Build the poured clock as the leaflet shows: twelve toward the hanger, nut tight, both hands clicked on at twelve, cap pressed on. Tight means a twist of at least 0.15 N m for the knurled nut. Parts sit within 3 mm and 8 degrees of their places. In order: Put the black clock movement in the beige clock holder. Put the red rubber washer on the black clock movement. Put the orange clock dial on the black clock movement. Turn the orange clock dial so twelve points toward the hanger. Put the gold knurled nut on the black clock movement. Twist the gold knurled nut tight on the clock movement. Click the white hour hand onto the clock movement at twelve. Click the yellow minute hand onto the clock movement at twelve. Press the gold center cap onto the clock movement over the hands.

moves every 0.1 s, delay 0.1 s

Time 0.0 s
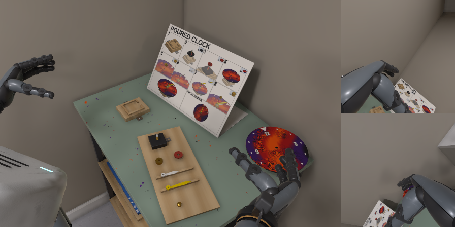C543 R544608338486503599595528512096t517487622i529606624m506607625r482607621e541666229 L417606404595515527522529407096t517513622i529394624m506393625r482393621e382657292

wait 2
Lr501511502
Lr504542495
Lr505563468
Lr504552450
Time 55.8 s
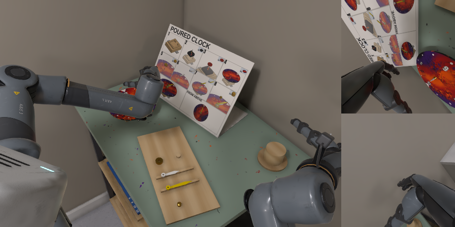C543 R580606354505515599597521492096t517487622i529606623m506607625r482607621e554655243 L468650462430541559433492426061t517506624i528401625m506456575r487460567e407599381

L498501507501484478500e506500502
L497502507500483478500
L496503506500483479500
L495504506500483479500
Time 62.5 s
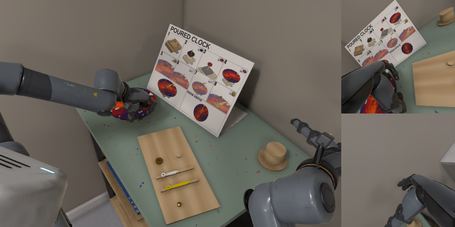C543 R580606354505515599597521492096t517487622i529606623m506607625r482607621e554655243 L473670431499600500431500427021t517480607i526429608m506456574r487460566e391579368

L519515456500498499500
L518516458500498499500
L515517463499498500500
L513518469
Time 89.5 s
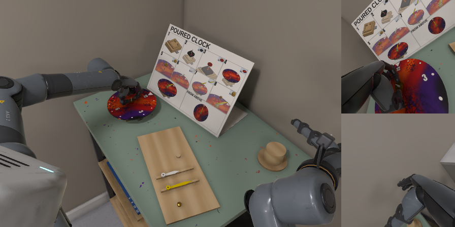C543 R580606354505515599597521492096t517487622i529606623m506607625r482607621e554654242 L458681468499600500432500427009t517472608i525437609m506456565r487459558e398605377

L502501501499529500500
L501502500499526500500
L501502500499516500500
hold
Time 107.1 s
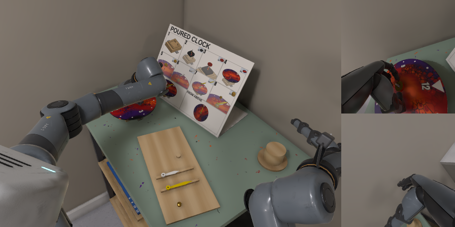C543 R580606354505516599597521492096t517487622i529606623m506607625r482607621e554655243 L457681465501600500595500468018t517478607i526430609m506456575r487460566e426627382

hold
L500500499500500500500
hold
Li500501500
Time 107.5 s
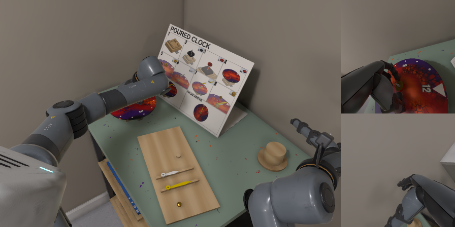C543 R579606354505515599597521492096t517487622i529606623m506607625r482607621e554655243 L457681465500600500596500472018t517478607i526430609m506456575r487460566e430627382

Lt500495500i499505500
hold
L499499500500501500500i499505500
Lt500498500i500501500
L500500500500503500500
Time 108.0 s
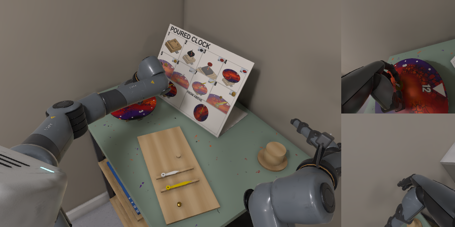C543 R580606354505515599597521492096t517487622i529606623m506607625r482607621e554655243 L457681465500600500596500472012t517473608i526435609m506456575r487460566e430627382

L500500500500506500500t500498500i500499500
L499500501500515500500t500497500
L498500501500527500500t500497500e465493498
L497501501499538500500t501500499i500503498
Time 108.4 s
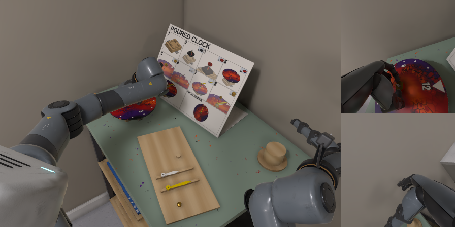C543 R580606354505515599597521492096t517487622i529606623m506607625r482607621e554655243 L457681465500600500592500461010t517471608i526434609m506456575r487460566e426627382

L497501502499547499500t501499499i500505498m500500498r500500498
L497501503499551499500t500498499m500500497
L498501502499553499500r500500497e457471490
L499501502499553499500m500500498
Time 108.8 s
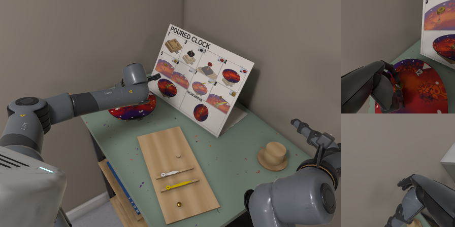C543 R580606354505515599597521492096t517487622i529606623m506607625r482607621e553655243 L456681466500600500557500418010t518472607i526436608m506456574r487460565e406620379

L499501502500553499500m500500498
L500501503500548499500
L499501503500539499500t500496499e496484499
L499501503500534499500
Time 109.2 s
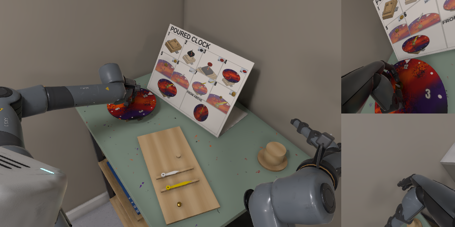C543 R579606354505515599597521492096t517487622i529606623m506607625r482607621e554655243 L457681467499600500475499403009t517472607i526436608m506456570r487460563e395610375

L499502503500533500500t501495498i500504499m500500499r500499498
L500502503500532500500
L500502503500532500500t500493497i499506498m500500498r500499498
L501502503499532500500t500492497m500500498r500500498
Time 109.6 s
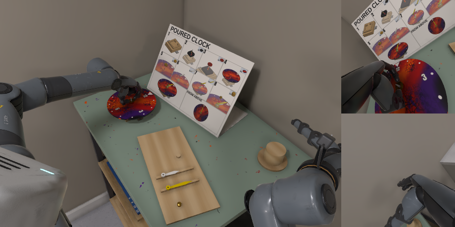C543 R580606354505515599597521492096t517487622i529606623m506607625r482607621e553655243 L457681468499600500432500427009t518472608i525436608m506456570r487459562e397608377

L501502502499530500500i499507498m500500498
L501502502499525500500t500491497m500500498
L500502502499514500500
Lt501489496i499508497m500500498r500499499
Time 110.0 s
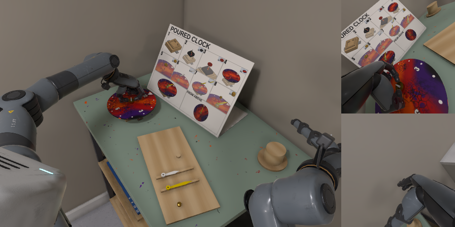C543 R580606354505515599597521492096t517487622i529606623m506607625r482607621e553655243 L458680468500600500408500462009t517472608i525437609m506456567r487459560e406616380

L499503501
L499502501500500500500t501488495i499510496r500499498
hold
L499502502t502487494i499511495m500499498r500499498
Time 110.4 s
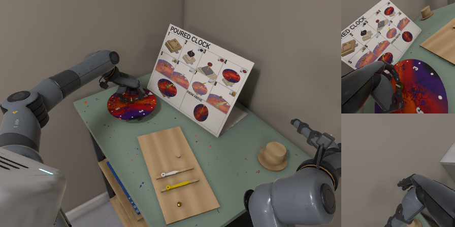C543 R580605354505515599597521492096t517487622i529606623m506607625r482607621e553655243 L458680468500600500406500466009t517472608i525437609m506456565r487458559e407617380

hold
hold
L499502502500497500500t501491497i499507497
L498501502500492500500t500498499i500502499m500500501
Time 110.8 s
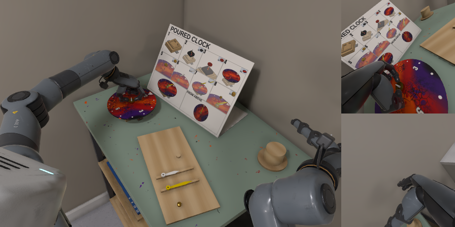C543 R580606354505515599597521492096t517487622i529606623m506607625r482607621e553655243 L458680468500600500406500466009t517472608i525437609m506455564r486457557e407617380

L497501502500480501500t500501500i500499500
L496502502500469501500t500502500i500498500
L497502500500466500500t500503500i500497500
L498500497500467499500t500504500i500497500
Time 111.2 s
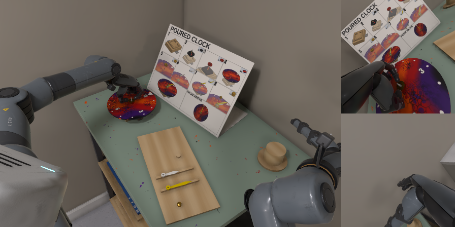C543 R580606354505515599597521492096t517487622i529606623m506607625r482607621e553655243 L457681469499600500423499437011t517473608i526435609m506455564r486457557e400613378

L500500497500468499500t500505500i500495500m500501503r500501503
L501501497501466499500t500503500m500501505r500502506e492499495
L500501498501462499500m500500506r500503507e494514495
L499500498500460500500m500500506r500502506
